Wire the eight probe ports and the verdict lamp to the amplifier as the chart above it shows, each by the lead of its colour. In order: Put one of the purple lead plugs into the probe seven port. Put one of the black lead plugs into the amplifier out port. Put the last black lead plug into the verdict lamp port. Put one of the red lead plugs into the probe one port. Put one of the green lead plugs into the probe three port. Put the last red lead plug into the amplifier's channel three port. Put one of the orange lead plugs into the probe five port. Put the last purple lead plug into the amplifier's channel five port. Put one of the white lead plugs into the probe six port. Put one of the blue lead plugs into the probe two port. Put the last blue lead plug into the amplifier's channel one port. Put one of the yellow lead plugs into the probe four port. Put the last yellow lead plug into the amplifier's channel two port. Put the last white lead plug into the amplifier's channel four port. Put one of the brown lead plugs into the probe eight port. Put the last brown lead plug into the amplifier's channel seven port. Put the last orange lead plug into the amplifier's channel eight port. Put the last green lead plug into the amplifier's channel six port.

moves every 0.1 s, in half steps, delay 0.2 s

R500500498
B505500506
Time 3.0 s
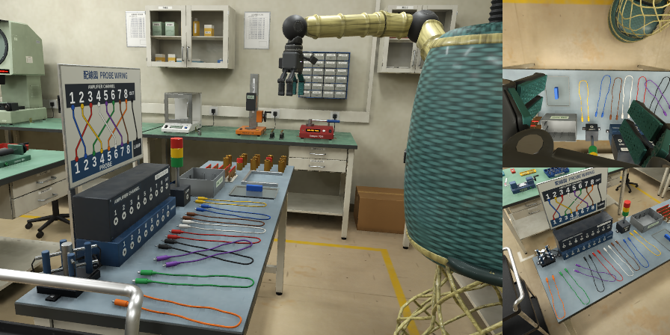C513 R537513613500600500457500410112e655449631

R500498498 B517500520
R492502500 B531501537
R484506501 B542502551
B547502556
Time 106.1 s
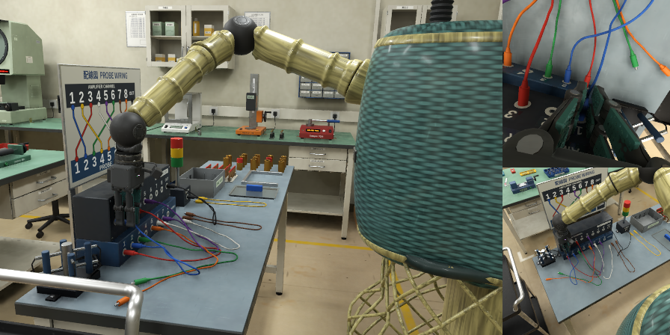C513 R422588493495600501483500401011e490468569

hold
hold
R502500498
R500500498500500500515
hold
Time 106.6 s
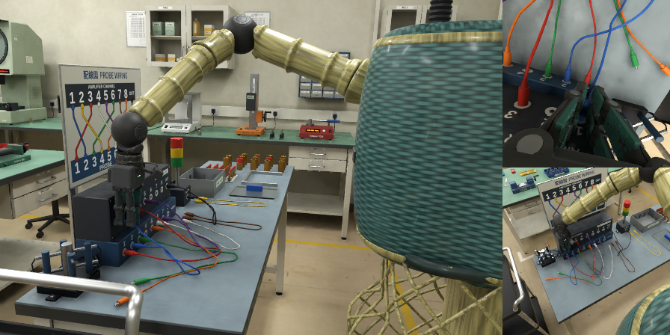C513 R422588493494600501483500401011e491467569

R500500500
hold
R502496500
R510478502e510488510
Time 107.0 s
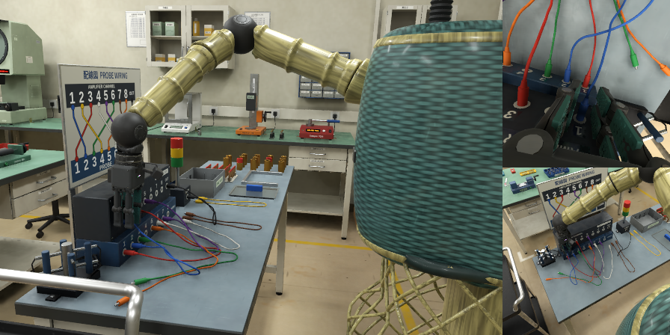C513 R422588493494600501483500401027e491467569

R520460513e519476523
R527462547500498500500e531472547
R529476583e542478571
R527492603e545488581
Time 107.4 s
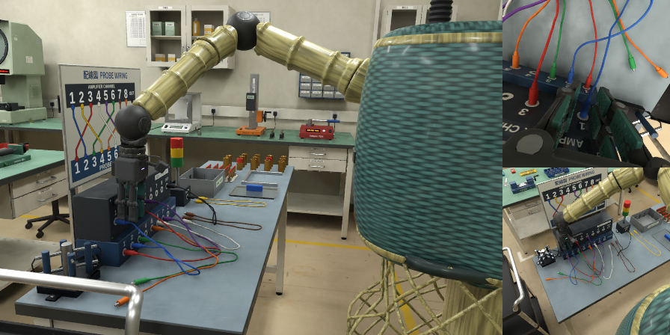C513 R425583495494600501483500401027e493464572

R525498607e547494582
R525500605502498498500e550498580
R527498605e552500576
R525498605e556500576
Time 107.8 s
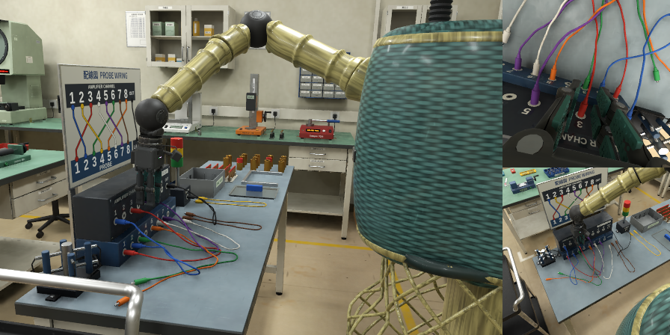C513 R431581518494600500484499401027e503460589

R525500607e558500572
R527500607500498500500e560504570
R525498605e562506568
R525498605e562510564
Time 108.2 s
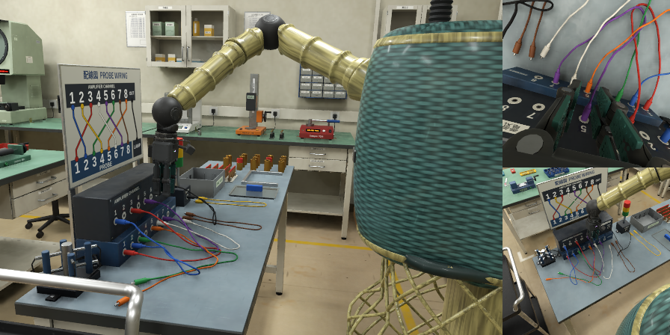C513 R437581542494600501485500401027e515461606

R527500605502498498500e562512560
R525500607e564512558
R525498605e564514554
R527500603e562516550
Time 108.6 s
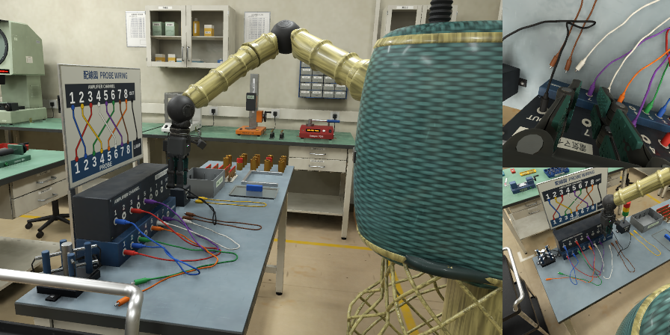C513 R442581565494600500487500401027e530463621

R525500605e565516548
R525498605502498500500e565518544
R527500605e565522542
R525498605e563522538
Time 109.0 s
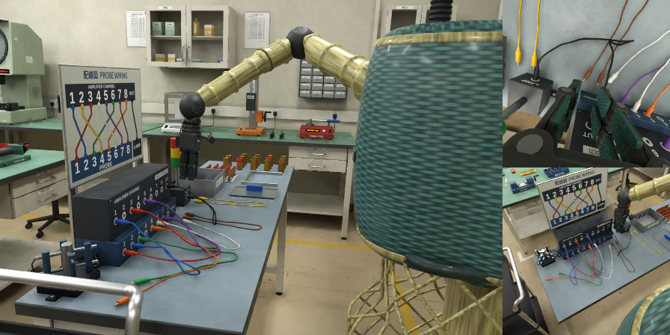C513 R448581589494600500487500401027e545466633

R525500605500498498500e559522534
R525510601e551526530
R521524593e541528525
R514558560e512530514
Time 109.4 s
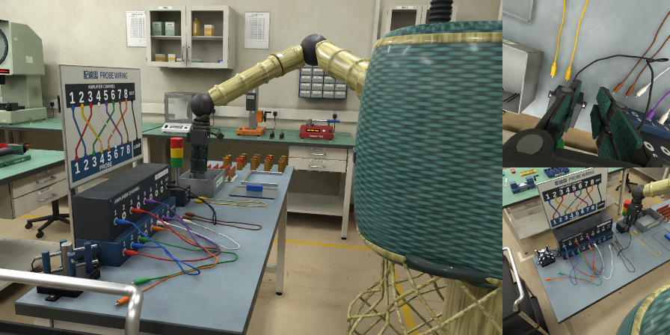C513 R454581612495600500489499401027e559472642

R507588522e482532503
R500584502e470528497
R498558496e478520497
R500528496
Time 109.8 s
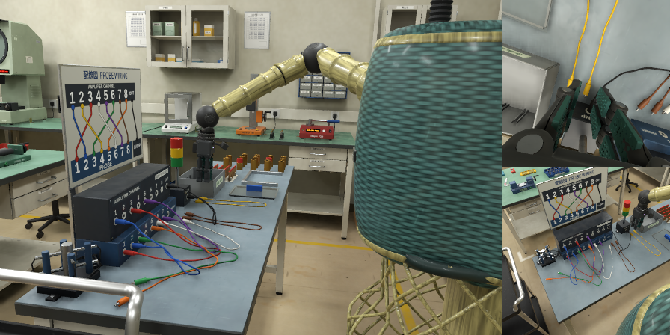C513 R457596624495600500489499401027e562479645

hold
hold
R500498498
hold
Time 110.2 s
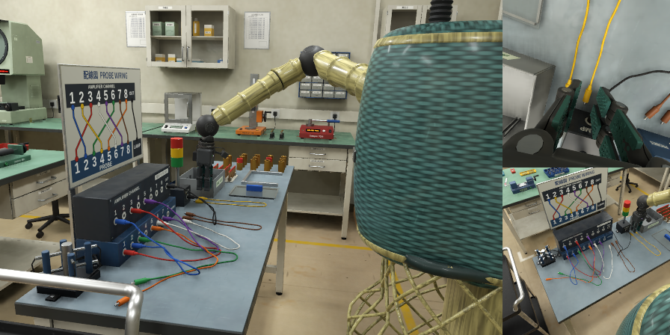C513 R457601624495600500489500401027e559482645

hold
hold
R500498498
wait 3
R502514512500498500492
R501530522
R501542518500498500500
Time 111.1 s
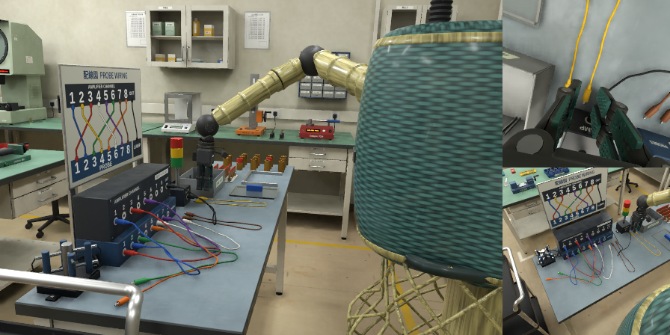C513 R457601623495600500489500401027e559482645

R502544504
R500530488
R497512476e490508498
R497508476e492504498
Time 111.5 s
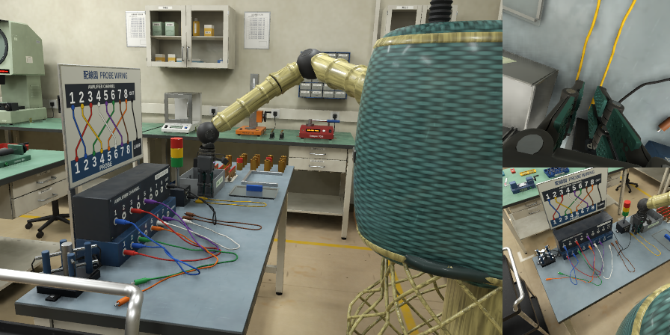C513 R457610627495600500490499400019e557485645

R499512482
R500516488
R500520494
hold
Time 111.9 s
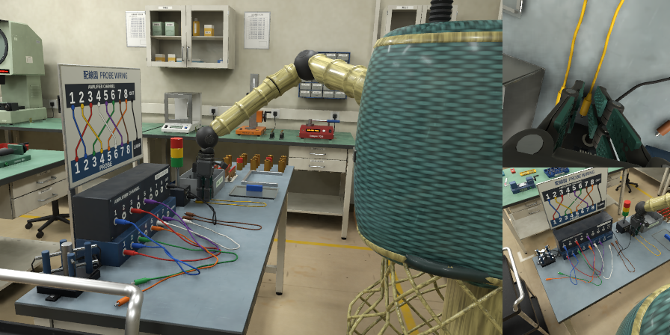C513 R456613623495600500490500400018e554486644

R500504498
hold
hold
R500500496500500500482
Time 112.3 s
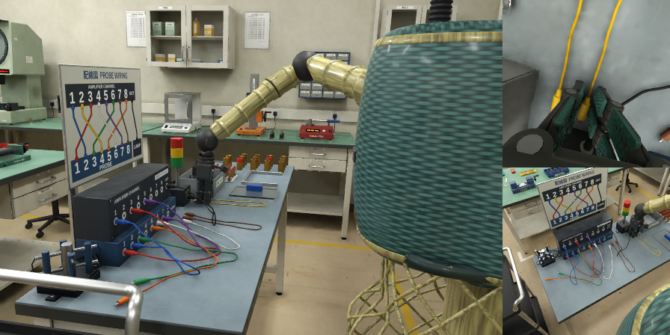C513 R456615622495600500490500401018e553487644

hold
R500500498
hold
hold
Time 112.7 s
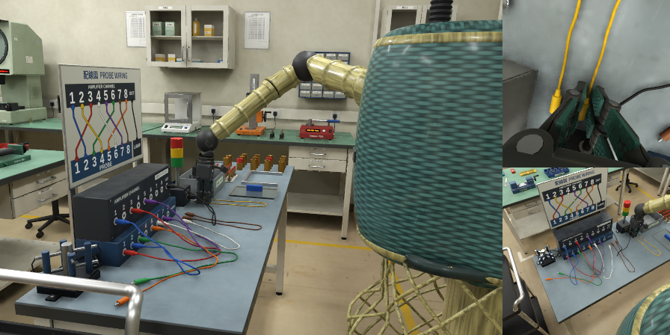C513 R456615622495600500490500401012e553487644

hold
R504476498
R510452496
R523432481e540472509
R531424463e546468509
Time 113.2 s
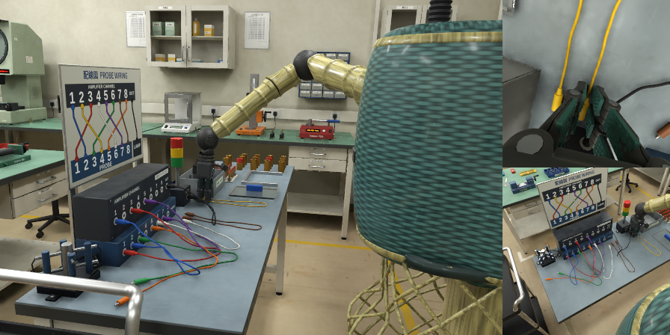C513 R457612622495600500490500400011e554486644

R540438439e536470505
R546456421500502498500e528474503
R551466412e522476501
R553468410500502498500e516476499
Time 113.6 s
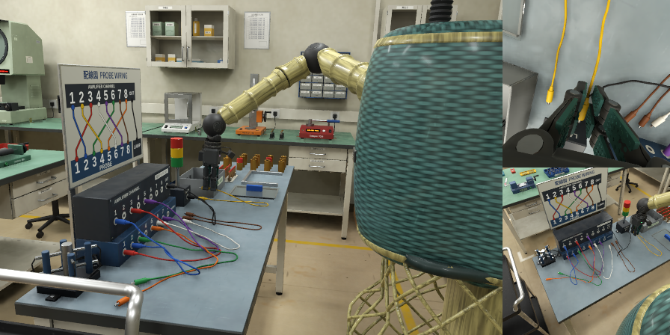C513 R465598612494600500490500401011e563479646

R553468410
R549470410
R549472405498502498500e496476490
R547476403e486478488
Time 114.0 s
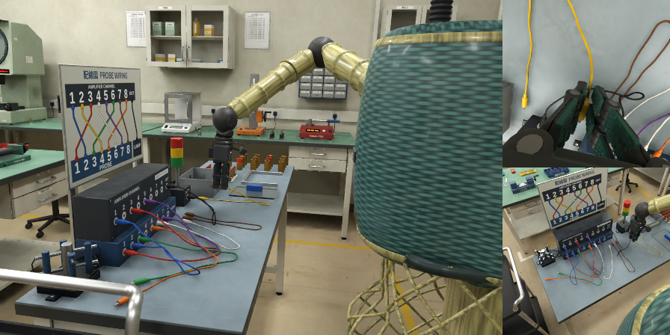C513 R476591593494600501489501401011e567473645

R543478403498502500500e477476483
R541482401e467474477
R539486399e455474471
R537488397498502498500e443472462
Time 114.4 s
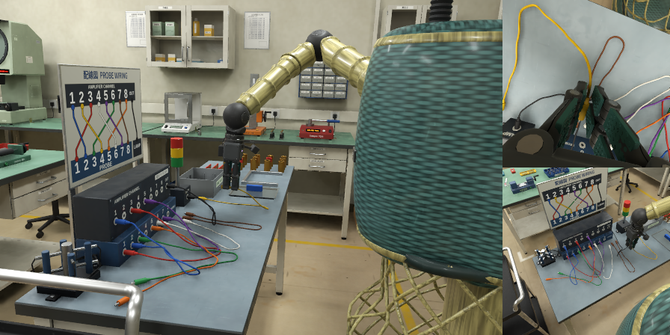C513 R486586572494600501487500401011e564468642

R533492397e435474458
R531496397e427478452
R531498397498502500500e424478446
R527500397e418480437
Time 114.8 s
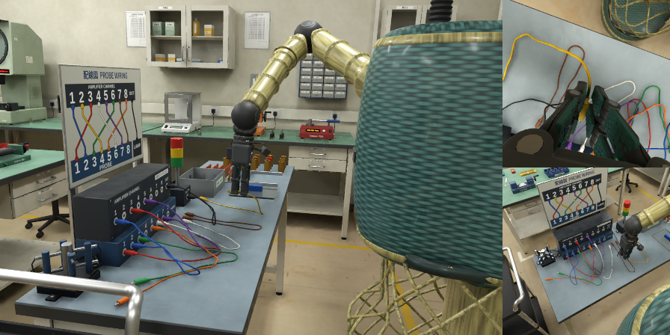C513 R494584549495600501486501401011e552461634

R523502395498502498500e412486431
R515502394e410490423
R489506400498502500500e412496421
R461508411e418504421
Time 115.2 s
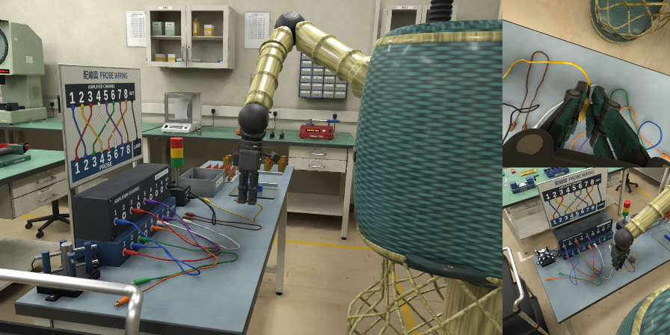C513 R499584526495600502484501401011e533456620

R430512444e442514448
R405514477e463522471
R396516507e478526491
R395514521e484528500
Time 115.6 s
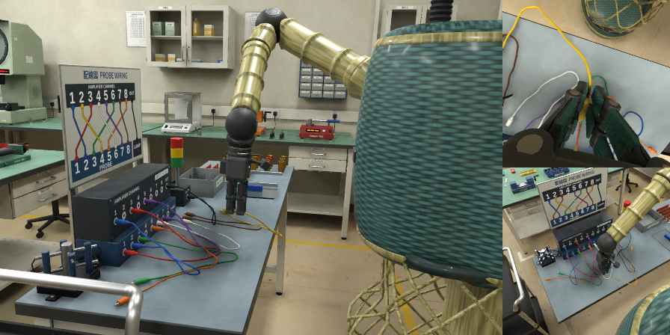C513 R488586511495600501484501401011e516456603

R395512527e488524504
R393512529e484528498
R395514529e482530497
R397514531e480532495
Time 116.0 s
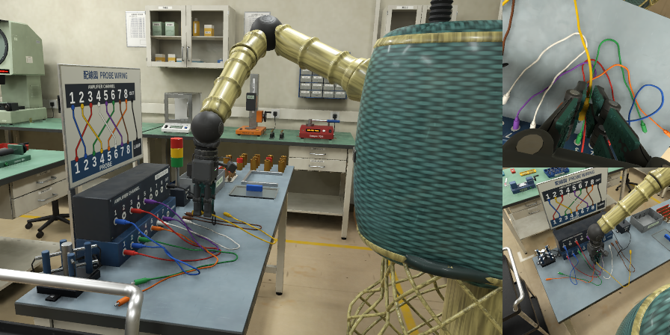C513 R465589515496600500484500401011e512462602

R403520529e478532491
R411532525e474538487
R437554516e470546485
R468572509e470550485
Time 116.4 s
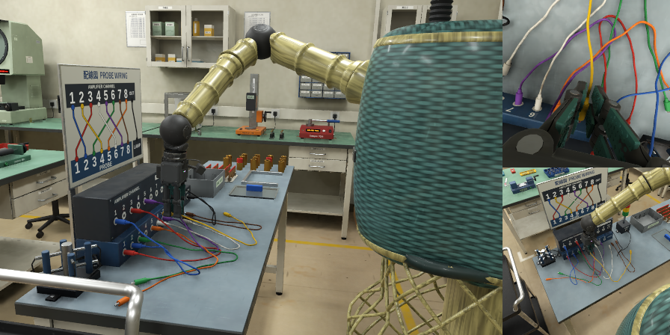C513 R444593522496600500484500401011e507469601

R488564504e480538491
R496544500e486526492
R498526500e490514492
R500516500e496508498
